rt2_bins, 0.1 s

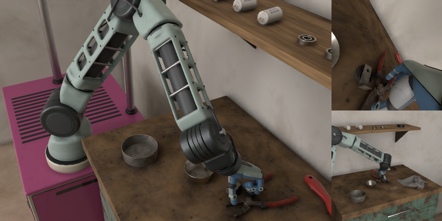R 830 243 31, 30 1 -95, 0 100 1, 36, tips 13 6 105, 13 73 106, 6 37 63, -8 34 55, -18 33 50. Camera 1228 -186 682, -72 37 -58, 46 89 0

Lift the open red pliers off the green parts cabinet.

0 129 128 126 128 128 129 140 128 128 128 128 128 128 128 128 128 128 128 128 128 128 128
